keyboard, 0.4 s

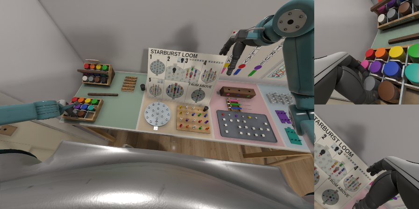R 271 273 351, 0 100 0, 11 0 99, 96, tips 15 -12 123, 21 106 124, 4 106 125. L -489 554 266, 0 100 0, 72 0 -70, 26, tips 15 -19 124, 15 -76 126, 7 -44 71. Base. Camera 604, 0 87 50, 100 0 0

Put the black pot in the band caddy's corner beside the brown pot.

L> d30 r41 w17 e5 middle 1 1 2
